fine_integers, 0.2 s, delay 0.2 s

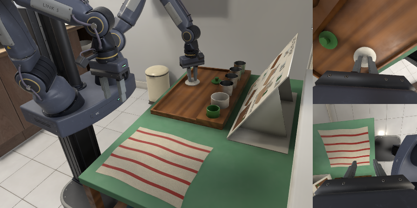R 381 -147 219, 0 0 -100, -100 -8 0, 49. L 367 390 37, 0 0 -100, -65 -76 0, 19. Base. Camera 889 -600 571, -53 68 -51, 82 56 -10
38087,-14718,21867,23042,-21277,-14,4941,36655,39030,3662,-29429,10889,-3,1863,0,0,0

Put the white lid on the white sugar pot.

38102,-14710,21861,23046,-21279,-21,4941,37146,38652,5528,-29433,10891,2,34,18,-7,3
